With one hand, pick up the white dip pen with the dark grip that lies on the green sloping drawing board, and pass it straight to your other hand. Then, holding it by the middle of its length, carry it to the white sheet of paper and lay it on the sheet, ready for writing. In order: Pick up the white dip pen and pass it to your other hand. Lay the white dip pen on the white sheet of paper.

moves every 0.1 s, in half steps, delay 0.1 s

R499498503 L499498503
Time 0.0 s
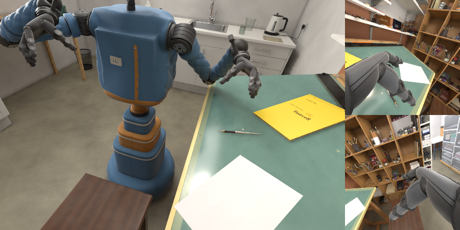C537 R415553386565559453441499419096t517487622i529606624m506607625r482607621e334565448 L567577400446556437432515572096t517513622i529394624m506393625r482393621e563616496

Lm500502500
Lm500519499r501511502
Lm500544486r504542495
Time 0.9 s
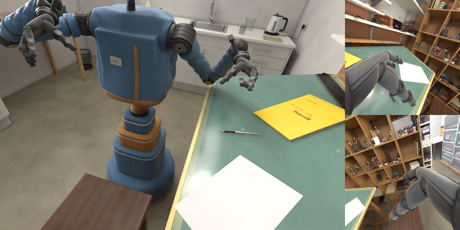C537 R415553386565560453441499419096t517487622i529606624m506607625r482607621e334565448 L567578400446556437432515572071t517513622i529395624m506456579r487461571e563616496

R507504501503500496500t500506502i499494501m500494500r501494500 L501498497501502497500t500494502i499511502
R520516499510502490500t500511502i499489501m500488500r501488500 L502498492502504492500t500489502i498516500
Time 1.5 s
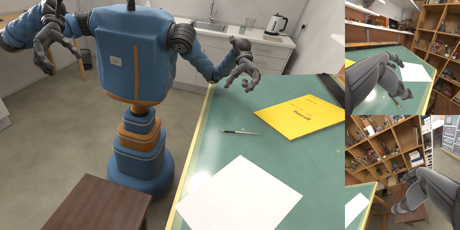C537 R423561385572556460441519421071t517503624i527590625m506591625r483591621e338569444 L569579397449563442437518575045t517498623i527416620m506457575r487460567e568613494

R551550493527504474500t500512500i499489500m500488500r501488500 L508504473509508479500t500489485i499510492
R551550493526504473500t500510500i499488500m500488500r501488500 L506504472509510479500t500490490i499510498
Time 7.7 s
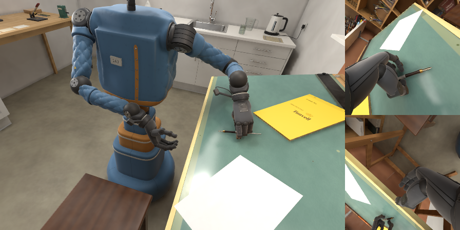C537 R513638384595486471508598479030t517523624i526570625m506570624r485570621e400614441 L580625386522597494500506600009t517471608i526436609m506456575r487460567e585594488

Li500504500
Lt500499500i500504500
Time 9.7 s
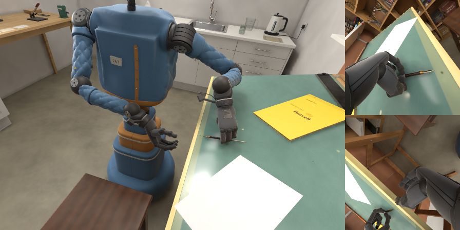C537 R513638383595486471508598479030t517523624i526570625m506570624r485570621e400614441 L561628378523597494497507600000t517465607i524447608m506456566r487459558e587597473

L424516497501498502500
L433514502m500499499r500499499
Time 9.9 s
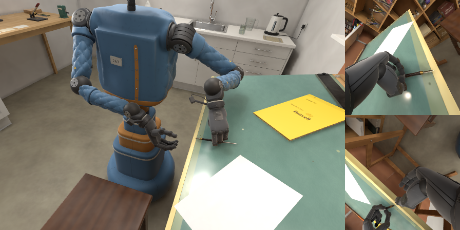C537 R513638384595486471508598479030t517523624i526570625m506570624r485570621e400614441 L553630377523597494497507600000t517465607i524447608m506456565r487459557e588596467

L445512502500500500500
L456508503
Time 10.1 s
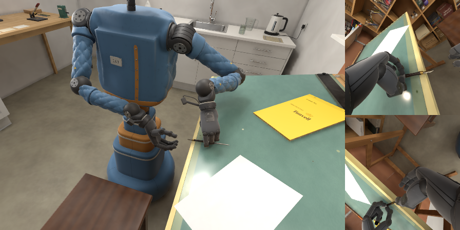C537 R513638383595486471508598479030t517523624i526570625m506570624r485570621e400614441 L546632376522597494495507600000t517465607i524447608m506456564r487458557e587597461

L470506503
hold
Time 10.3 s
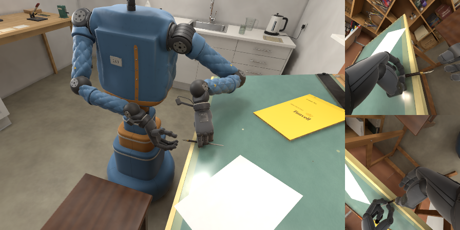C537 R513638383595486471508598479030t517523624i526570625m506570624r485570621e400614441 L541633376523597494496507600000t517465607i524447609m506455564r486458557e586598457

L495500503
hold
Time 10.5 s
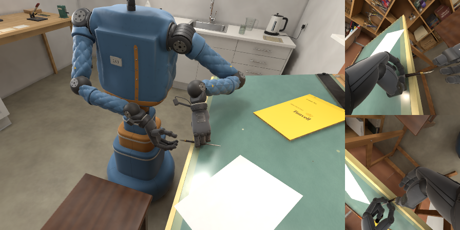C537 R513638383595486471508598479030t517523624i526570625m506570624r485570621e400614441 L539633376523597494496507600000t517465607i524447609m506455564r486458557e586598456

hold
Rt500502500i500498500m500498500r500498500 L499498503498496501500t501496499i500504498
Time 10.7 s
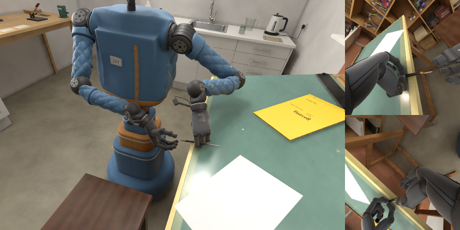C537 R514638384595486471508598479030t517523624i526570625m506570624r485570621e400614441 L539633376523597494496507600000t517465607i524447609m506455564r486458557e586598456

Rt500505499m500499500 L499498503498490501500t500499499i500501499
Rt500502500m500498500 L497496504t500501500i500499500
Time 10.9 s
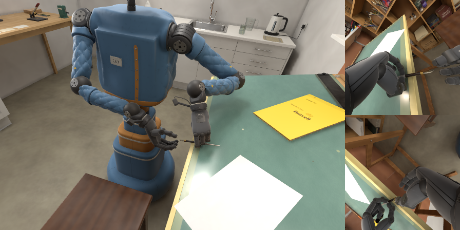C537 R513638384595486471508598479028t517524624i526569625m506569624r485569621e400614441 L539633376522597494494508599000t517465607i524447609m506455564r486458557e586599456

L498494501i500499500
R505494502t500499500 L495484498t500502500i500498500
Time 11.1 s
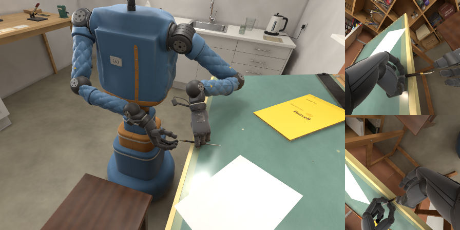C537 R513638383595486471508598479025t517526624i525568625m506569624r486568621e400614441 L539633377522597494491508599000t516466607i525446609m506455564r486458557e585600455

R513492502501502497500e513494495 L490472494t500503500i500497500
R516492501501504497500e518492495 L483458489497502499500t501506500i501492500m500501502r500501502
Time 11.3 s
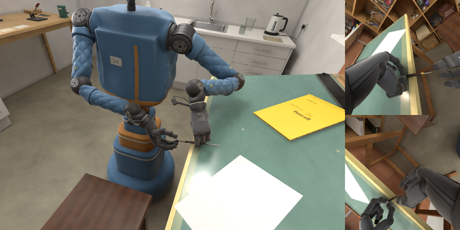C537 R515638383595486471509597480026t517526624i525568625m506568624r486568621e401614441 L538632376522597494491508599000t517466607i525445609m506455564r486458557e585600454

R520492499500504500500e523492497 L476446481494504501500t500508501i501489500m500500506r500501505
R524490499500504500500e530492497 L468436469488508502500t501505500m500501507r500502506
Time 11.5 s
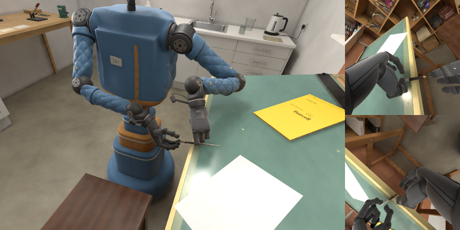C537 R516637383594485469509598480026t517526623i525568625m506568624r486568621e402613441 L537627374522597493492509599006t517470607i525440609m506456565r487458558e585599451

R529488498502504499500e533492498 L461432460482512505500t500502500m500501507r500501506
R528490497e535490497 L455430454480514504500m500500505r500501505
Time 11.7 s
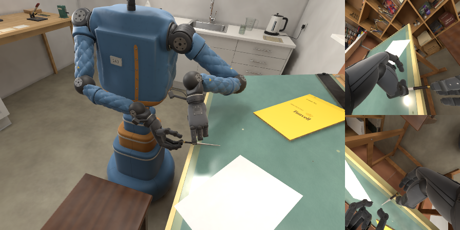C537 R519637383594485468509598480026t517526623i525568625m506568624r486568621e405613441 L533620370521597487496514599012t517474607i526434609m506456570r487459562e584598445

R524490494e531488495 L452432453478514505500
R522490495e525484491 L457438457480514504500m500500502r500500502
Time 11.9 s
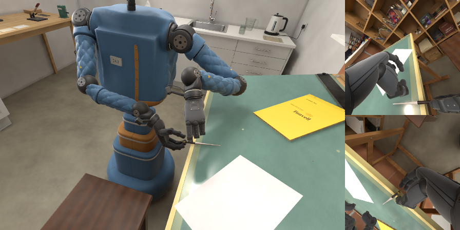C537 R523636382593485467509598480026t517526623i525568625m506568624r486568621e409612441 L528613364519596478501522598012t517473607i526434609m506456573r487460565e582597440

R519492497e521482489 L463446465481512503500m500500501
R512494498e514482488 L472454472484510504500
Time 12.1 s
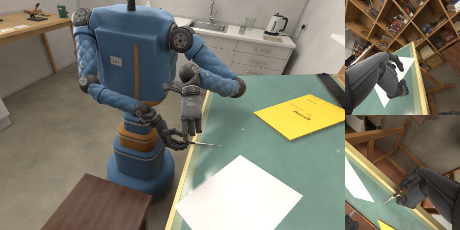C537 R525635381593485467509598480026t517526623i525568625m506568624r486568621e412610440 L524606359516594471505529596012t517473607i526434609m506456574r487460566e580597435

R509494500e510484490 L478466480488506504500
Re506490494 L485482490494504501500
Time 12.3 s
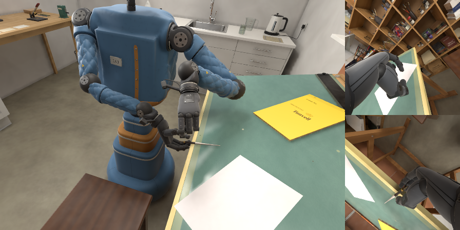C537 R527635380593485467509598480026t517526623i525568625m506568624r486568621e413608439 L521602356514593465508534594012t517473607i526434609m506456575r487460566e578598431

L495492498
hold
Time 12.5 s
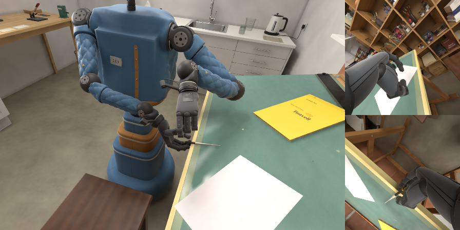C537 R527635380593485467509598480026t517526623i525568625m506568624r486568621e414608438 L520601354513592464509535593012t517473607i526434609m506456575r487460566e577598430

hold
hold
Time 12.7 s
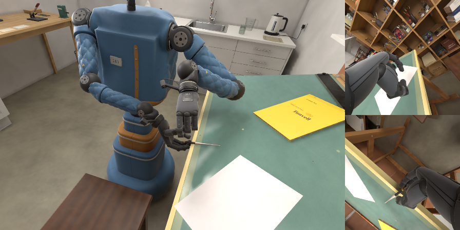C537 R527635380593485467509598480026t517526623i525568625m506568624r486568621e414607438 L520601355513592463509536593012t517473607i526434609m506456575r487460566e578598430

hold
R497496504
R496494505
hold
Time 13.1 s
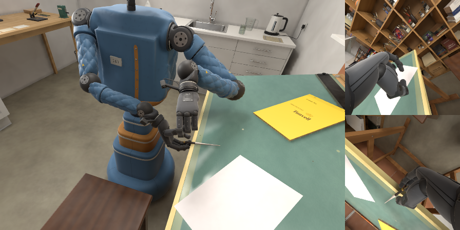C537 R527635380593485467509598480026t517526623i525568625m506568624r486568621e414608438 L520601355513592463509536593012t517473607i526434609m506456575r487460566e578598430

hold
hold
R499498498498496501500t500504500i500496500m500496500r500495500
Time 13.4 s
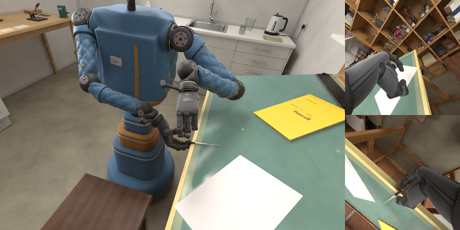C537 R527634381593485467509598480026t517526623i525568625m506568624r486568621e413608438 L520601355513592463509536593012t517473607i526434609m506456575r487460566e578598430

R499498494496492502500
R497498495t500504500i500495500m500495500r500494500
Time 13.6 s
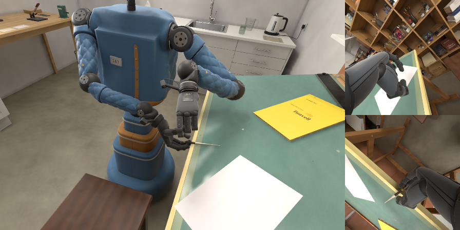C537 R527635380594485468509598480024t517526623i525567625m506567624r486567621e413607437 L520601355513592463509536593012t517473607i526434609m506456575r487460566e578598430

Rt500504500i500495500m500495500r500494500
Rt500504500i500495500m500495500r500494500
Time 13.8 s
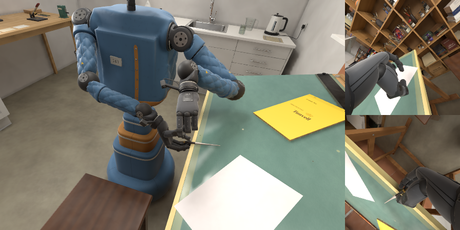C537 R527635379595485471509597479018t517529623i525564625m506564624r486563621e413605436 L520601355513592463509536593012t517473607i526434609m506456575r487460566e578598430

Rt500504500i500495500m500495500r501494500
Rt500504500i500495500m500495500r501494500
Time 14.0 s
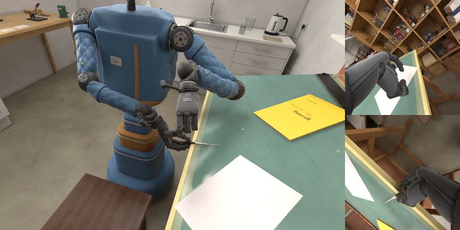C537 R527635379595485471509597479012t517532623i525561625m506561624r486559621e413605436 L520601355513592463509536593012t517473607i526434609m506456575r487460566e578598430

Rt500504500i500495500m500495500r501494500
Rt500504500i500495500m500495500
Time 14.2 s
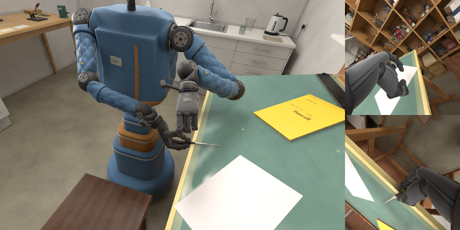C537 R527635379595485471509597479007t517534623i524558625m506558625r487556621e413605436 L520601355513592463509536593012t517473607i526434609m506456575r487460566e578598430

Rt500504500i499495500m500495500
Rt500502499i500498499m500500499r500497500
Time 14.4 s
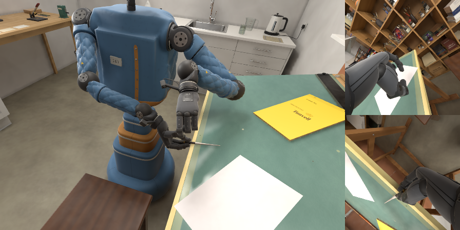C537 R527635379595485471509597479002t517536624i524556625m506555625r487552621e413605436 L520601355513592463509536593012t517473607i526434609m506456575r487460566e578598430

Rt501507498i500496498m500500499
Rt501511496i500495497m500499498
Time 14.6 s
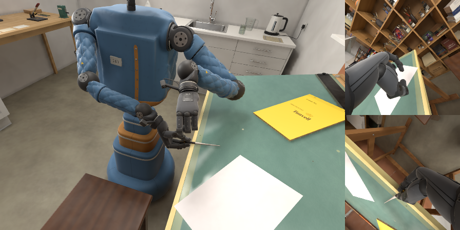C537 R527635379595485471509597479001t517536624i524554625m506553625r487551621e413605436 L520601355513592463509536593012t517473607i526434609m506456575r487460566e578598430

Rt501512496i500494498m500497499
Ri499494498
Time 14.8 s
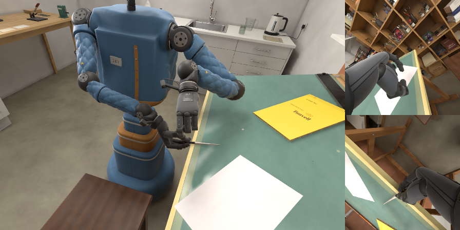C537 R527635379595485471509597479000t517538623i524553624m506554624r487550621e413605436 L520601355513592463509536593012t517473607i526434609m506456575r487460566e578598430

hold
R496496502t502511496i499493497m500496498r500499500
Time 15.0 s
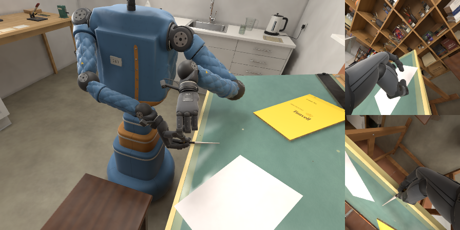C537 R527635379595485471509597479000t516539623i524553624m506554624r487549621e413605436 L520601355513592463509536593012t517473607i526434609m506456575r487460566e578598430

R489484501
R479470495
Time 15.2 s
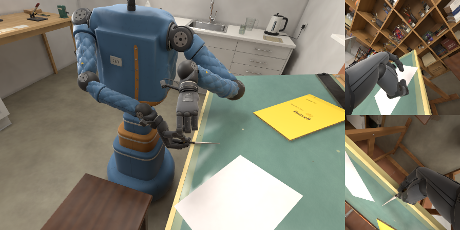C537 R526635379595485471509597479000t516540623i524552624m506554624r487549621e413605436 L520601355513592463509536593012t517473607i526434609m506456575r487460566e578598430

R468456483t502511496m500495498
R460446467501500502500t502512496
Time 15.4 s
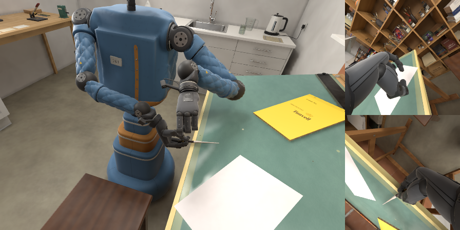C537 R524632379595486471508597479000t517540622i524552624m506555624r487549621e411604435 L520601355513592463509536593012t517473607i526434609m506456575r487460566e578598430

R454442447502502504500
R452440435503502505500i499494498
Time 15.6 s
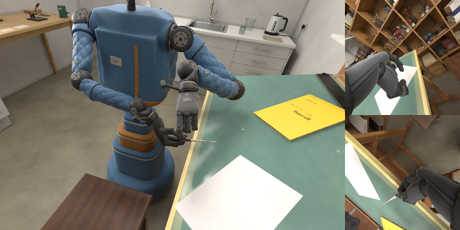C537 R520627375595486470508598480000t517540622i524552624m506555625r487548621e407601432 L520601355513592463509536593012t517473607i526434609m506456575r487460566e578598430

R454442434503502505500t502512496
R462444441i500494498
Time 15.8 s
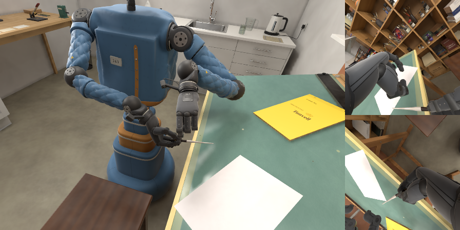C537 R515621367595489469506598481000t517541622i524551623m506555625r487548621e404595428 L520601355513592463509536593012t517473607i526434609m506456575r487460566e578598430

R469454455501502502500t502513495m500493497
R478462471t501509497i500496499m500494498r500499500
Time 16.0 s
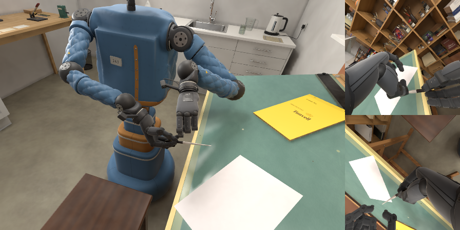C537 R511615360595490469504598482000t517541622i524550623m506555625r487548621e402589425 L520601355513592463509536593012t517473607i526434609m506456575r487460566e578598430

R486474487
hold
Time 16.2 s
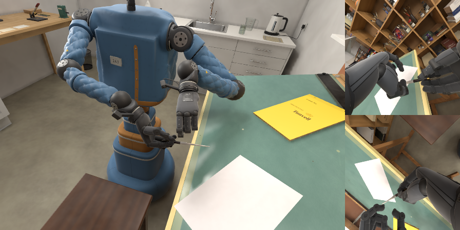C537 R509611357594491468504598482000t516541622i524550624m506556625r487548621e402586424 L520601355513592463509536593012t517473607i526434609m506456575r487460566e578598430

Ri500496498
Rm500493497
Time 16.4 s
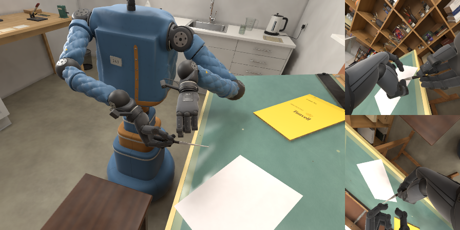C537 R508610356594491468504598482000t516541623i524550624m506555626r487548621e401586423 L520601355513592463509536593012t517473607i526434609m506456575r487460566e578598430

hold
hold
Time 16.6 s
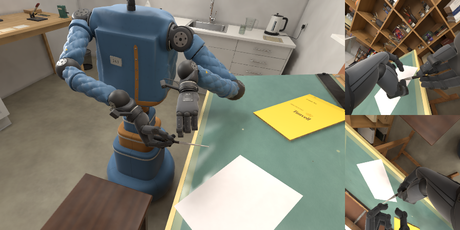C537 R508610356594491468504598482000t516541623i524550623m506555626r487548621e401586424 L520601355513592463509536593012t517473607i526434609m506456575r487460566e578598430

L498506496500502500500
L498514492502506499500t501497499i500503499m500500499r500500499
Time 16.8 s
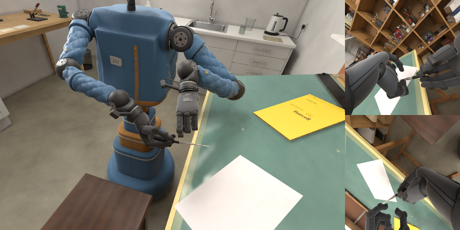C537 R508610356594491468504598482000t516541623i524550623m506555625r487548621e401586424 L520601355513592463509536593012t517473607i526434609m506456575r487460566e578598430

L500522491501506497500t500498500i500502500m500500501r500500501
L502524490499504498500t500499500i500501500m500500501r500500501
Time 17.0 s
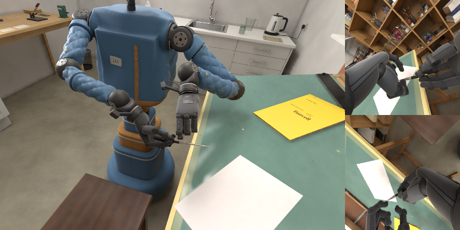C537 R508610356594491468504598482000t516541623i524550624m506555625r487547621e401586424 L520603353513592464511535593011t517473607i526434608m506456574r487460566e578598431

L501520493500504500500t500497499i500503499m500500498r500500498
L502514495t500501500i500501500m500500499r500500499
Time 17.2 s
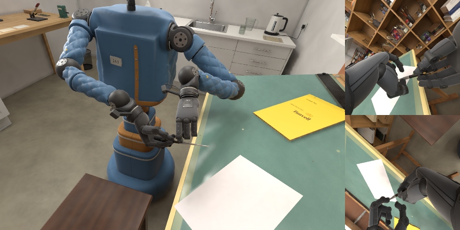C537 R508610356594491468504598482000t516541623i524550623m506555625r487548621e401586424 L520606352513592463513535593009t517472607i526436608m506456575r487460567e578599432

Lt500499500i500502500m500500499r500500499
Lt500501501i500499501m500500501r500500501
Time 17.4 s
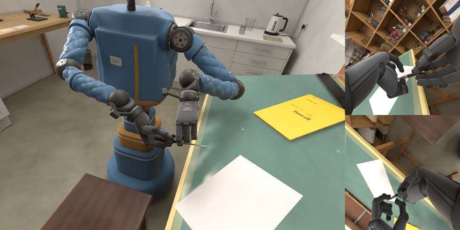C537 R508610356594491468504598482000t516541623i524550623m506555625r487548621e401586424 L520608351513592464513535593007t518470606i525437608m506456574r487460565e578599433

Lm500500501
Lr500500501
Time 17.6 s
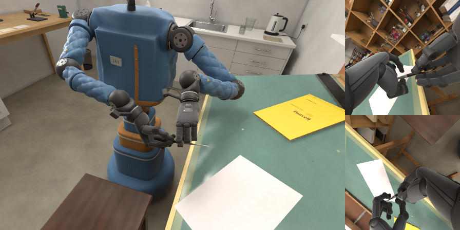C537 R508610356594491468504598482000t516541623i524550623m506555625r487547621e401586424 L520608351513592464513535593008t517471607i525437608m506456574r487460566e578599433

Lt500498500i500503500
L499498503t500495500i500505500
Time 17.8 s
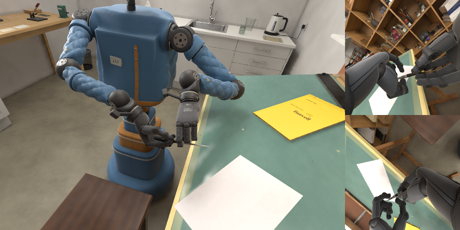C537 R508610356594491468504598482000t516541623i524550623m506555625r487547621e401586424 L520608351512592464513535593009t517471607i525436609m506456575r487460566e578599433

L498500501
Li500505500
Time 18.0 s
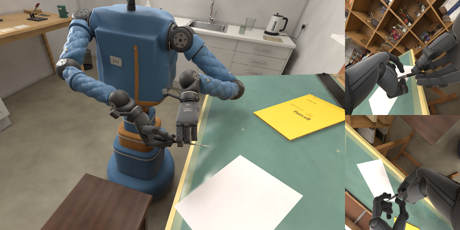C537 R508610356594491468504598482000t516541623i524550623m506555625r487547621e401586424 L520608351512592464513535593005t517469607i525439609m506456575r487460566e578599433

Lt500498500i500505500
Lt500498500i500505500
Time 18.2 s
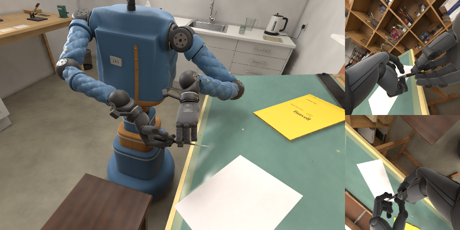C537 R508610356594491468504598482000t516541623i524550623m506555625r487548621e401586424 L520608351512592464513535593001t517467607i525442609m506456575r487460567e578599433

Lt500497500i500505500
Rt502510496 Lt500496500i500504500
